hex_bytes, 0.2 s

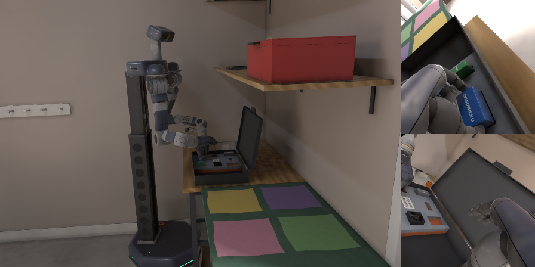R 11 519 1647, 35 85 40, 55 -53 64, 96, tips 15 -12 123, 21 106 124, 4 106 125, -13 107 122, -28 104 102. L -25 656 1947, -2 100 -1, -6 1 100, 36, tips 15 -12 124, 15 -81 125, 6 -45 63, -10 -43 56, -22 -42 51. Base. Camera 721, -1 25 97, 100 4 0

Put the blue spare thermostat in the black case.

8008008008008008000008008008008008008008008008008008008008008008007FF80881F800800800C7C7F47FE7FD800800800800800800800800800800800800800800800
